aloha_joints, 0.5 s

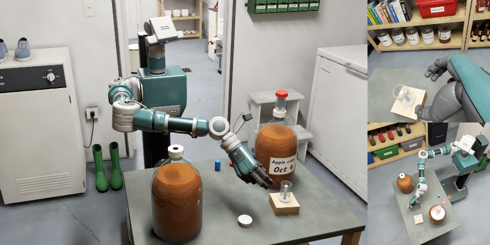R joints 96 4 -97 75 -123 46 -65, 644 255 136, 7 69 -72, 98 -17 -6, 55, tips 15 12 124, 23 82 126, 6 82 125, -10 41 66, -21 39 60. Torso joints 466. Base. Camera 1525 -220 792, -88 20 -43, 23 97 -1
[1.674, 0.066, -1.697, 1.316, -2.144, 0.804, -1.127, 0.58, 0.015, 0.012, 0.124, 0.023, 0.082, 0.126, 0.006, 0.082, 0.125, -0.010, 0.041, 0.066, -0.021, 0.039, 0.060, 0.466, 0.000, 0.000, 0.000]

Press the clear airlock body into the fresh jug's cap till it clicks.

[1.556, -0.007, -1.692, 1.159, -2.223, 0.535, -1.210, 0.58, 0.015, 0.012, 0.124, 0.023, 0.082, 0.126, 0.006, 0.082, 0.125, -0.010, 0.041, 0.066, -0.021, 0.038, 0.059, 0.466, 0.000, 0.000, 0.000]
